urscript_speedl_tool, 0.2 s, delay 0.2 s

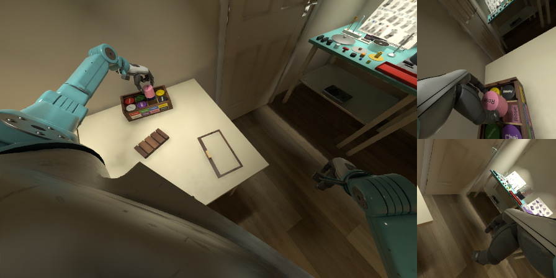R 371 477 154, 0 100 1, 61 -1 80, 33, tips 16 14 124, 15 79 125, 6 44 74. L -306 481 616, 0 100 0, -56 0 -83, 28, tips 15 -17 124, 15 -76 125, 7 -45 64. Base. Head 31 57. Camera 619, 0 84 54, 100 0 0

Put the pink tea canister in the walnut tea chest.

speedl(in_tool([0.000, 0.000, 0.000, 0.00, 0.00, 0.00]), a=5) # right
rq_move(168) # right
set_thumb([0.000, 0.000, 0.000]) # right
set_index([0.000, 0.000, 0.000]) # right
set_middle([0.000, 0.000, 0.000]) # right
speedl(in_tool([0.000, 0.000, 0.000, 0.00, 0.00, 0.00]), a=5) # left
rq_move(222) # left
set_thumb([0.000, 0.000, 0.000]) # left
set_index([0.000, 0.000, 0.000]) # left
set_middle([0.000, 0.000, 0.000]) # left
set_base([-0.020, -0.003, -0.01])
set_head([0.00, 0.00])
